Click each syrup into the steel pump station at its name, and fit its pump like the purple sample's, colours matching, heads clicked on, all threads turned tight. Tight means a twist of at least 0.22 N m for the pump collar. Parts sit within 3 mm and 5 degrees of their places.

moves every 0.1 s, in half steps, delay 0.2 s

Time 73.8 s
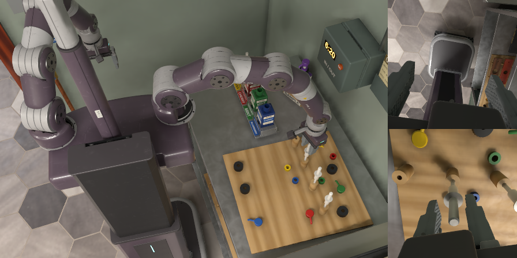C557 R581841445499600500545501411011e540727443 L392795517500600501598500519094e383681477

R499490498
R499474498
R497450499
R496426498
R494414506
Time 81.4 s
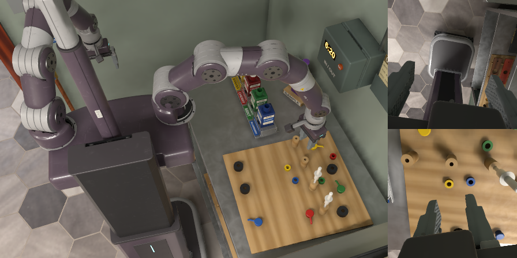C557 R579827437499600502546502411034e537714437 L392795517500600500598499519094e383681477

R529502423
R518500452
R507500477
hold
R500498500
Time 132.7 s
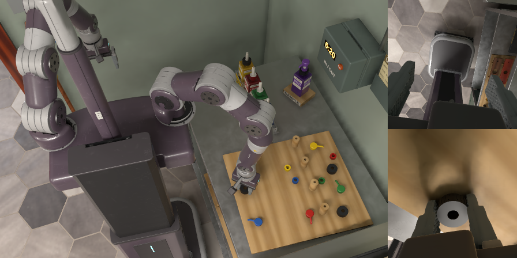C557 R521874420499600500588501452037e527747418 L392795517500600501598500519094e383681478

R493464520500488500500
R494444545500472500500
R503440568501456497500
R508446585502444499500
R511448598502436499500
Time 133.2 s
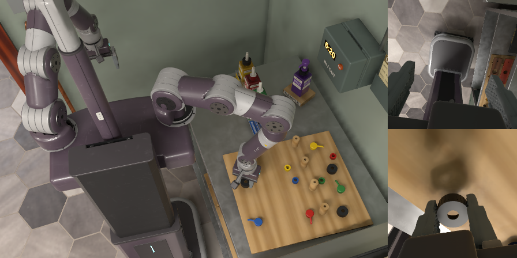C557 R522865428499600500595501468037e542740423 L392795517500600501598500519094e383681478

R513448601500432500500
R513450601502432499500
R513450601503432501500
R512450600503432501500
R512448600501432502500
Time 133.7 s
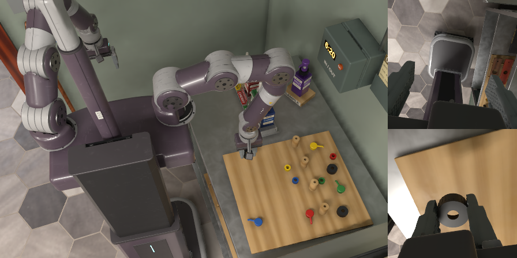C557 R525852453500600499597500526037e542727456 L392795517500600501598500519094e383681478

R512448600501432502500
R512448600503432501500
R514448599502430499500
R514448599502432499500
R514452591500436500500e461458553 Le501500502
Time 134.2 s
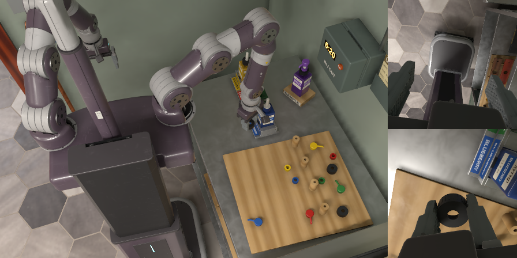C557 R529839479500600499564501577037e530712479 L391795517500600500598500519094e383681478

R510460573500448500500e469470539
R507468559500458500500e474478527
R505472555503460501500e472482523
R507464570503450501500
R512456588502440499500
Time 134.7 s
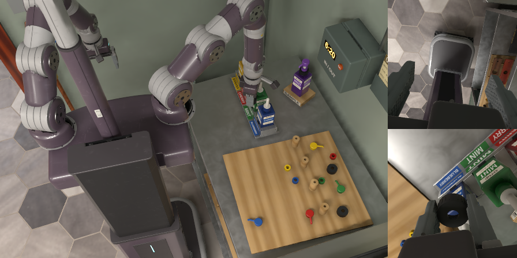C557 R531830498499600499523501597037e521704488 L392796517500600500598500519094e383681478

R512458600500432500500
R512462604500430500500
R512470600500432500500
R514476591503436501500
R511482570503450501500
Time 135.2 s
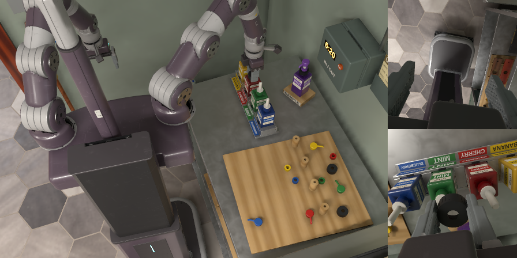C557 R534820524500600499465501594037e512703496 L391795517500600500598500519094e383681478

R506486545502468499500
R502492520502486499500
hold
R498498497
R498498497500500500500
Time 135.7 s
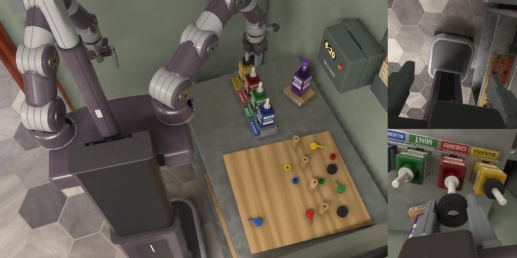C557 R536818535499600500442500581037e510706500 L391795517500600500598500519094e383680478

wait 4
R498496497
hold
R498496497
hold
hold
R498508497
R498522497
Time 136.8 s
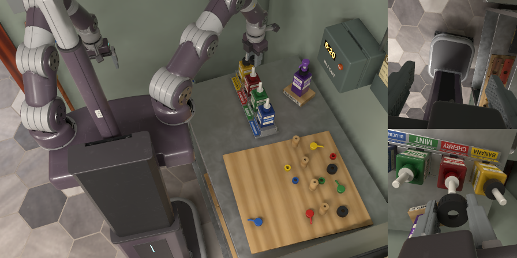C557 R536818535499600500442500581037e510706500 L392795517500600500598500519094e383681478

R498536497
R499542498
R499540498
R499534498
R498526497
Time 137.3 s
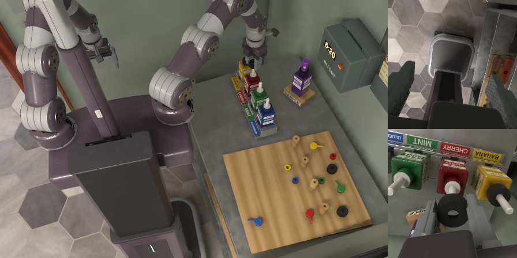C557 R536826535499600499442500581037e512713502 L392795517500600500598500519094e383681478

R498522497
R498524497
R498530497
R499530498
R498526497
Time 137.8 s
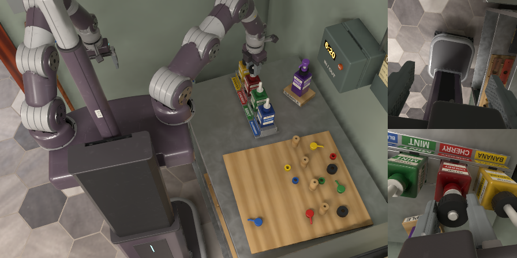C557 R536834534499600499442500581037e513719503 L391795517500600500598500519094e383681478

R499520498
R498516497502508499500
R497508499502546499500
R497502499500586500500
R497500499500610500500
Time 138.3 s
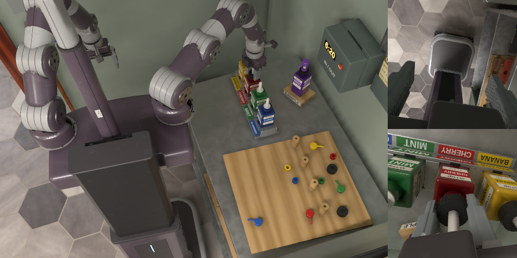C557 R536840534499600500446500584037e514724504 L392795517500600500598500519094e383681478

R497500499500616500500
R497500499500616500500
R497500499500614500500
R497500499500616500500
R497500499500616500500
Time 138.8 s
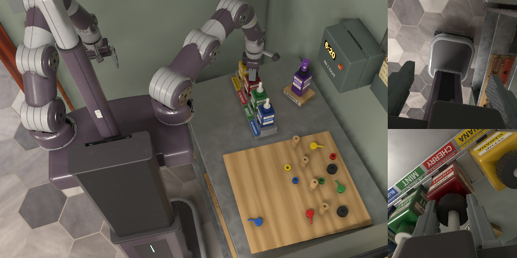C557 R536840535500600500539500592037e513724504 L392795517500600500598500519094e383681478

R497500499500616500500
R497500499500614500500
R497500499500616500500
R499500498500614500500
R499500498500616500500
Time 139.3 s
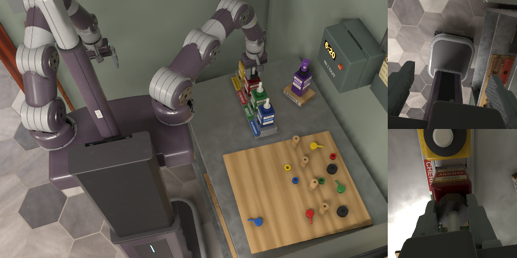C557 R536840535500600499599501514037e513725504 L392795517500600500598500519094e383681478

R499500498502616499500
R499500498502616499500
R499500498500614500500
R499500498501616502500
R499500498501616502500
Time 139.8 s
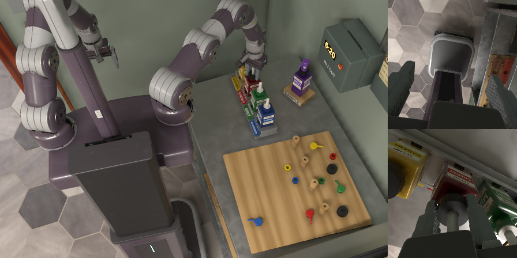C557 R537841535500600500564500423037e514725504 L391795517500600500598500519094e383681478

R497500499500616500500
R497500499500614500500
R497498499502614499500
R499498498502616499500
R497498499500616500500
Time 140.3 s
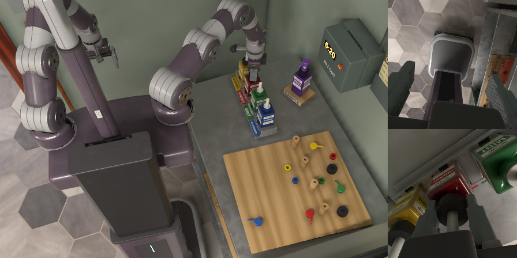C557 R537841534499600499467499406037e514725503 L392795517500600501598500519094e383681478

R497498499500614500500
R497498499502614499500
R497498499502616499500
R497498499502616499500
R497498499500606500500
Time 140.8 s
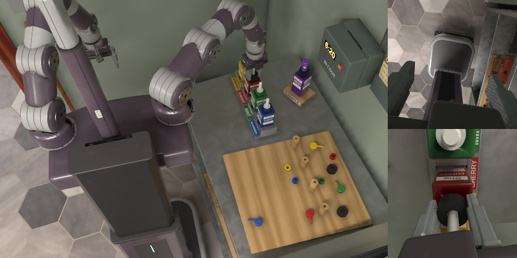C557 R536841534499600500402499481037e514725503 L392795517500600500598500519094e383681478

R497498499500568500500
hold
R499498498
hold
R499498498500500500510
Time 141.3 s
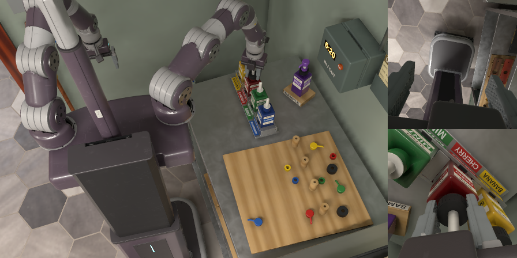C557 R536841534499600500409499541037e514725503 L392795517500600500598500519094e383681478

hold
R498498497500492500500
R498498497502454499500
R499498498502412499500
R499496498500388500500
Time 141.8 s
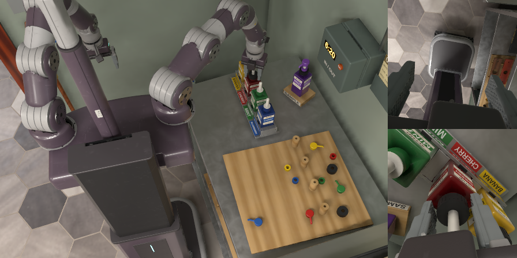C557 R536841534499600500407499536047e514725503 L392795517500600500598500519094e383681478

R499496498500384500500
R499498498500386500500
R501498497500384500500
R499496498500384500500
R500496500502384499500
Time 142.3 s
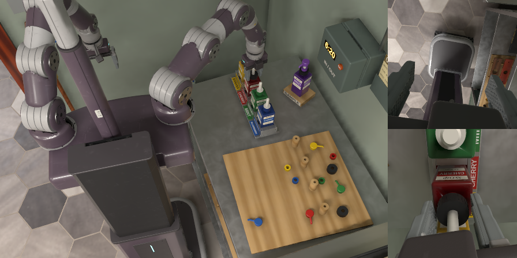C557 R536841534499600500418499442047e514725503 L392795517500600500598500519094e383681478

R498498501502386499500
R497498499500384500500
R497498499500384500500
R499498498500386500500
R499498498500384500500
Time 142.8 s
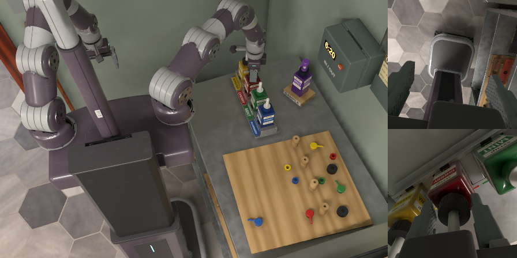C557 R536841535499600500508500400047e513725503 L392795517500600500598500519094e383681478

R496496498500386500500
R496496498500384500500
R496498498500384500500
R496498498500384500500
R496498498500384500500
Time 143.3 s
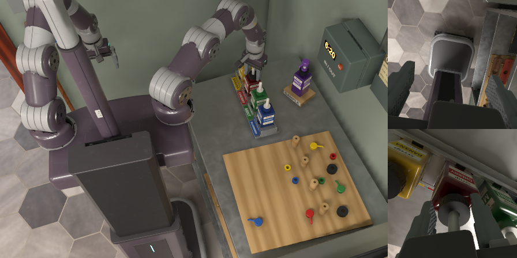C557 R536841535499600500590501456047e513726503 L392795517500600500598500519094e383681478

R498496497502382499500
R498498497502384499500
R498498497500386500500
R498496497499386498500
R498496497502384499500
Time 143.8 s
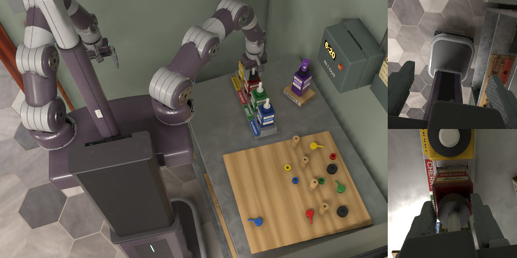C557 R536841535499600500584501555047e513726503 L392795517500600500598500519094e383681478

R498496497502384499500
R500498496500386500500
R500498496500384500500
R498498497500384500500
R498498497500392500500
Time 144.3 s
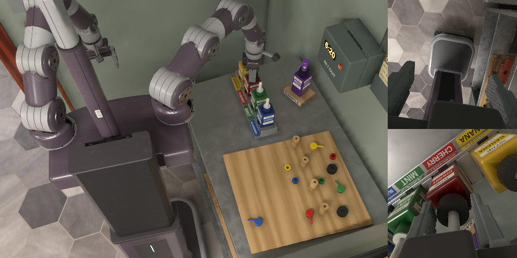C557 R536841534499600500496500600047e513725503 L391795517500600500598500519094e383681478

R499498498500430500500
hold
R498496497502496499500
R498496497
hold
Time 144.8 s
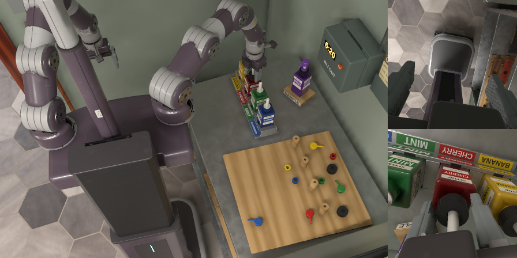C557 R536841534499600499438500579047e513725503 L392795517500600500598500519094e383681478

R499498498500500500487
hold
R499498498500508500500
R497498499500546500500
R497498499500588500500
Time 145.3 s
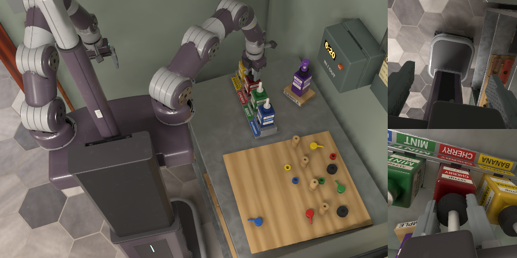C557 R536841534499600500438500579036e513725503 L391795517500600500598500519094e383681478

R497498499500610500500
R497498499500616500500
R497498499500618500500
R497498499500616500500
R497498499500614500500e503500505 Le500500500
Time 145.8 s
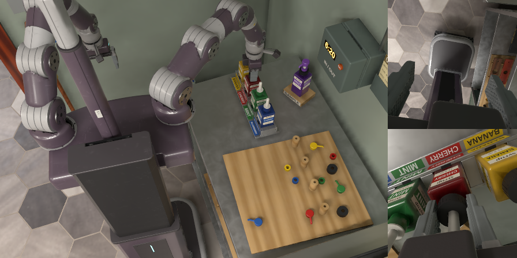C557 R536841535499600500516500599037e513726503 L392795517500600500598500519094e383681478

R497498499500614500500
R497498499500616500500
R497498499500616500500
R497498499500616500500
R499498498500618500500
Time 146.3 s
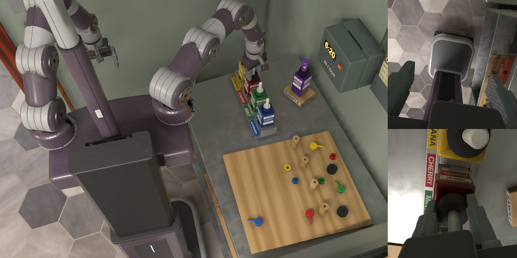C557 R536841535500600500593501537037e513725503 L392795517500600501598500519094e383681478

R499498498501616502500
R499498498501616502500
R499498498500616500500
R499498498500614500500
R499498498500616500500
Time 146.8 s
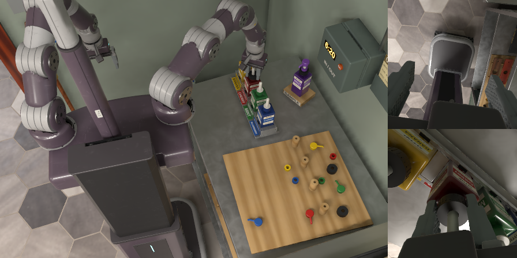C557 R536841535499600500579500438037e513726503 L391795517500600500598500519094e383681478

R499498498500616500500
R497498499502616499500
R499498498502618499500
R497498499500616500500
R497498499500616500500
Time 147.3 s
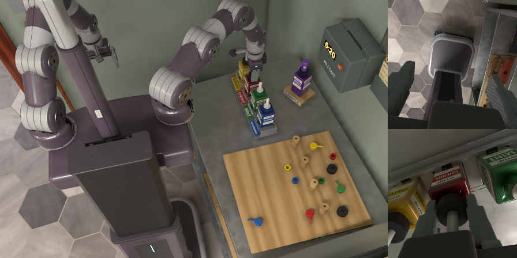C557 R537841534499600500488500401037e513726503 L392795517500600500598500519094e383681478

R497498499500616500500
R497498499500614500500
R497498499502616499500
R497498499502618499500
R497498499500616500500
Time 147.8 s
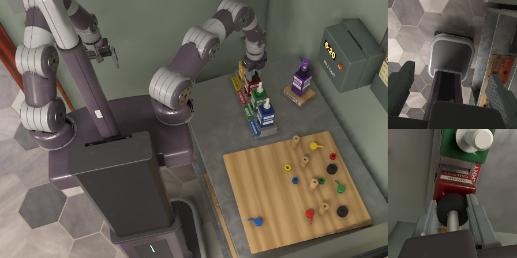C557 R536842534499600499409499459037e513726503 L391795517500600500598500519094e383681478

R497498499500606500500
R497498499500570500500
hold
hold
hold
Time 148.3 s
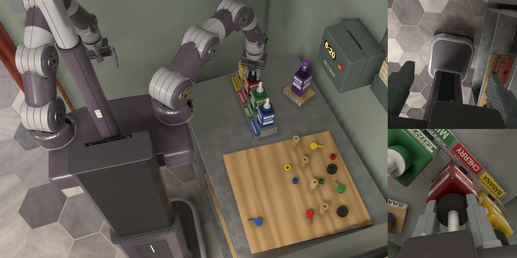C557 R536842534499600499408499540037e513726503 L392795517500600500598500519094e383681478

R499498498502500499510
hold
R499498498500500500500
hold
R498498497500476500500
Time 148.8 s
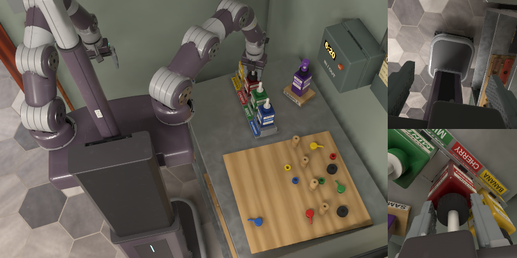C557 R536842534500600500409500541047e513726503 L391795517500600500598500519094e383681478

R498496497500436500500
R499496498500404500500
R499498498500392500500
R499498498500392500500
R501498497500392500500
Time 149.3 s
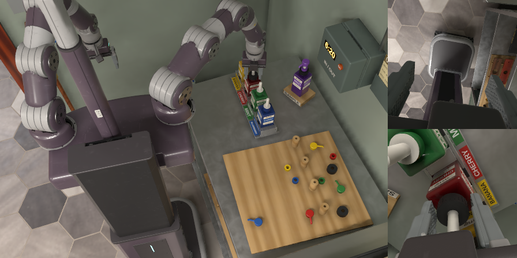C557 R536842534499600500400499493047e513726503 L392795517500600500598500519094e383681478

R502496499500394500500
R499498498500392500500
R497498499500416500500
R496498498500456500500
hold
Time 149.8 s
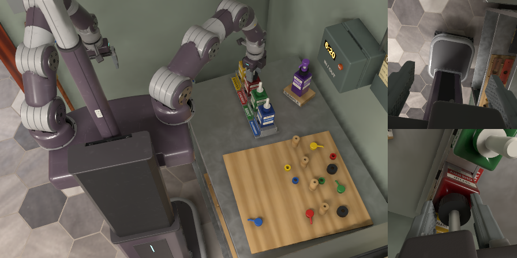C557 R537842535500600499447499415047e513726503 L392795517500600500598500519094e383681478

hold
hold
R499498498501500502486
hold
hold
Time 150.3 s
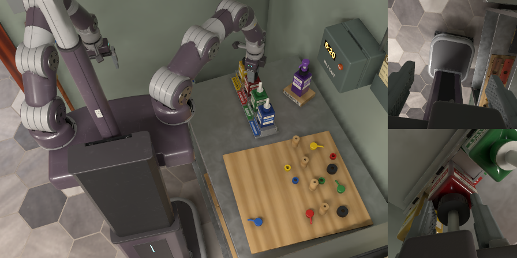C557 R536842535499600500458499409038e513727503 L392795517500600500598500519094e383681478

hold
R499496498502524499500
R499496498502566499495
R499498498500598500500
R499498498500608500500
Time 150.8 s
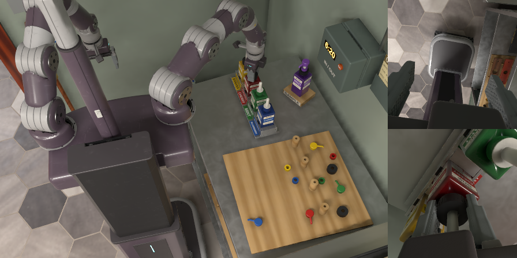C557 R536842534499600500440499420036e513726503 L392795517500600500598500519094e383681478

R498498497500608500500
R498496497500608500500
R498496497500594500500
R498496497500562500500
R498496497500538500500
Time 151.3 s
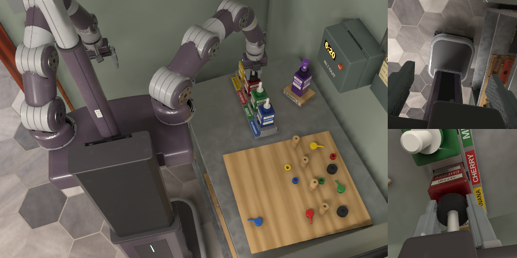C557 R536842534499600500400499500036e513726502 L392795517500600500598500519094e383681478

R498496497500524500500
R499496498500516500500
hold
hold
R499498498500504500520
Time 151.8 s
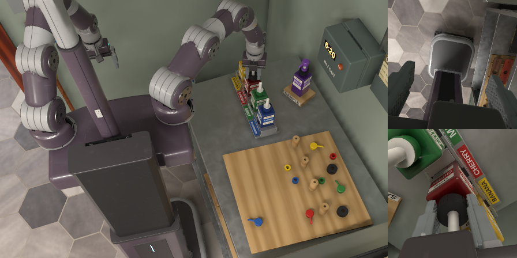C557 R536842534499600500402499519037e513726502 L391795517500600500598500519094e383681478

hold
hold
hold
R498494497
R498482497500498500500
R499468491500494500500
